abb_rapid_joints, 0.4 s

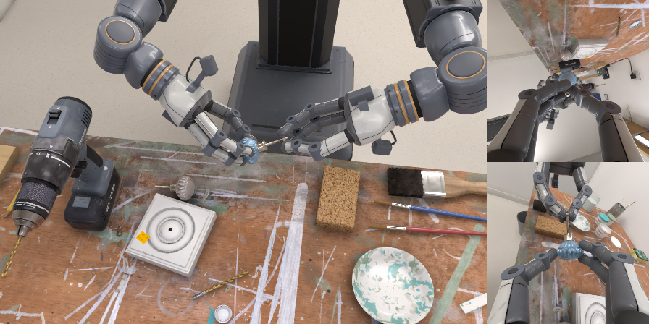R joints 6 89 175 62 -75 -26, 725 -34 127, 34 82 -46, 87 -9 48, 30, tips 0 -24 145, 12 24 146, -12 23 146. L joints 8 90 212 64 -87 166, 721 38 147, 18 -88 -43, 97 7 25, 0, tips 0 10 146, 12 -4 145, -12 -10 147. Torso joints 519. Camera 1081 48 660, -52 -13 -85, -15 99 -6
T_ROB_R: MoveAbsJ [6.2,89.2,174.6,61.7,-75.1,-25.7], vmax, fine, tool0;
T_ROB_R: g_MoveTo 30.2;
T_ROB_R: Set_thumb [0.0,-23.9,144.5];
T_ROB_R: Set_index [11.5,24.0,146.1];
T_ROB_R: Set_middle [-11.5,22.8,146.1];
T_ROB_L: MoveAbsJ [7.6,90.4,211.5,64.4,-86.7,166.1], vmax, fine, tool0;
T_ROB_L: g_MoveTo 0.0;
T_ROB_L: Set_thumb [0.0,9.8,145.6];
T_ROB_L: Set_index [11.5,-3.6,144.6];
T_ROB_L: Set_middle [-11.5,-10.4,147.0];
Set_torso [519.4];

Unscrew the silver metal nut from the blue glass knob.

T_ROB_R: g_MoveTo 15.3;
T_ROB_R: Set_thumb [0.0,5.4,131.2];
T_ROB_R: Set_index [11.5,-0.1,137.2];
T_ROB_R: Set_middle [-11.5,-3.1,135.2];
T_ROB_L: MoveAbsJ [7.5,90.7,215.4,64.5,-86.8,119.0], vmax, fine, tool0;
T_ROB_L: g_MoveTo 11.8;
T_ROB_L: Set_thumb [0.0,15.2,145.6];
T_ROB_L: Set_index [11.5,-13.0,145.6];
T_ROB_L: Set_middle [-11.5,-15.0,146.5];
